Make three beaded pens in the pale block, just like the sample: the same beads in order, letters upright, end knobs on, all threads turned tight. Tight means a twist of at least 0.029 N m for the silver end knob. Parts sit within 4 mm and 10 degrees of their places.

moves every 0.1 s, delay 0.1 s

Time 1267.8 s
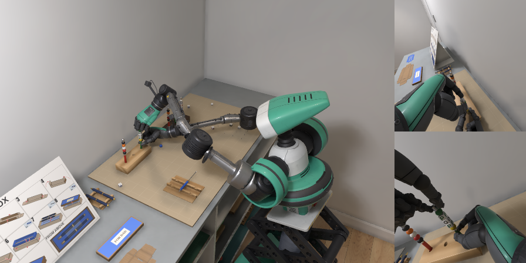C536 R433754577429537439435500576000t515537624i516556625m506545563r490543556l478542551e566736608 L433728576468591525561500579004t515468624i516440626m506456574r490460566l479461559e500702509

L500500499500511500500t500497500i500506500e497496484
L499500499500521499500t500499500i500501499
L498500498500531499500t500497499i501505498r500500499
L498500498501537500500t501492497i502509496m500500497r500500497l500500498
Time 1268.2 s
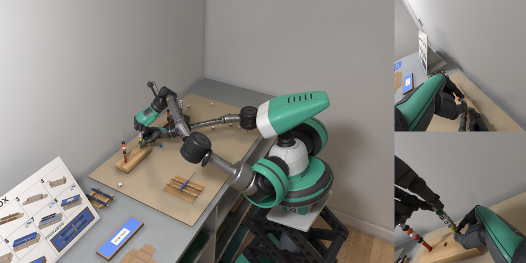C536 R433754577429537439435500576000t515537624i516556625m506545563r490543556l478542551e566736608 L433728577475592531578500563003t515467624i516443626m506456574r490460566l479461559e498701503

L498499498501536500500l501500497e492509460
L499499499501532500500m500500497r500500497
L500498500501519500500t500492498m500500497r500500497l501499497
L500498500501507500500m500500497
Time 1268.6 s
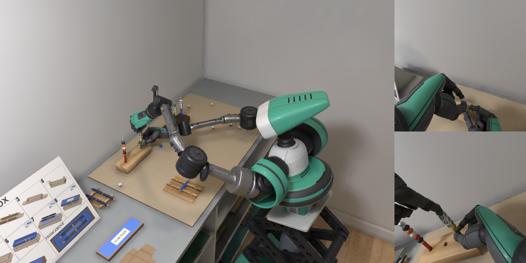C536 R433754577429537439435500576000t515537625i516556625m506545563r490543556l478542551e566736608 L432728576493592540598500519001t515466624i517444625m506456571r490460563l479461556e495705486

Lm500500497r500500497l500500498
Lm500500497r500499497l500500498
hold
Lt501492498m500500497r500499497l500499498
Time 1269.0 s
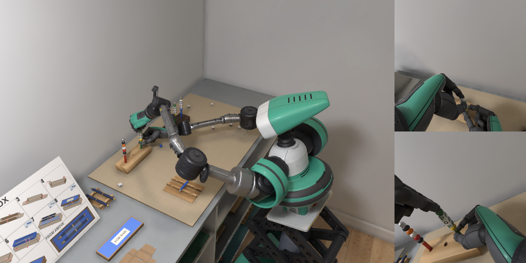C536 R433754577429537439435500576000t516537625i516556625m506545563r490543556l478542551e566736608 L433728577494591540599500516001t515466624i517444625m506456567r490460559l479460554e494705485

L500499499
Lm500500497r500499498l500499498
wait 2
L499499500500519500500m500499499r500499499l500499500
L498499500500538500500e495514484
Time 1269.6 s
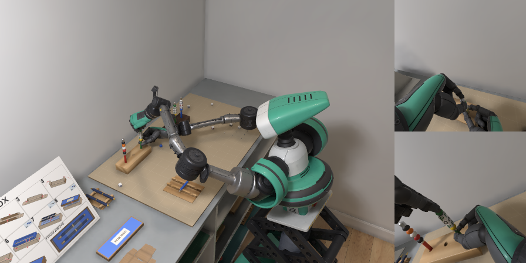C536 R433754577429537439435500576000t516537625i516556625m506545563r490543556l478542551e566736608 L432728576494591540599500516001t515466624i517444625m506456564r490458557l478459551e494705485

L496499498501545500500
L496498500501544500500
L497498501501528500500
hold
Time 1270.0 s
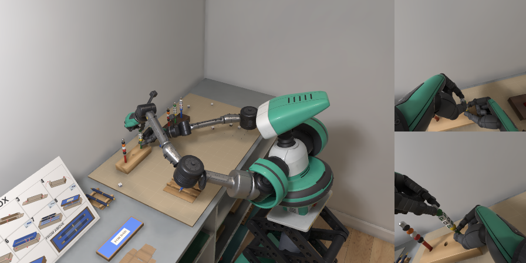C536 R433754577429537439435500576000t516537625i516556625m506545563r490543556l478542551e566736608 L432728576518592536590499457002t515466624i517444625m506455563r490458556l478458551e492712482

hold
L501499499501500500500
hold
L500499500500499500500t501494498i501506498
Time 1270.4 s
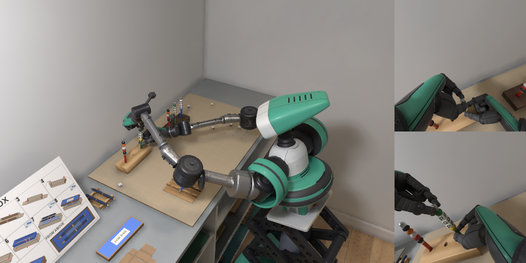C536 R433754577429537439435500576000t516536625i516555625m506545563r490543556l478542551e566736608 L432728576521591535586500449002t515466624i517444625m506455563r490458556l478458551e491713483

L500499500500496500500t500498499i500502499
Ri503484493 L501499499500491500500t500501500i500499500
L503499498499477500500t500501500i500499500e505488492
L504499499499462500500t500502500i500498500
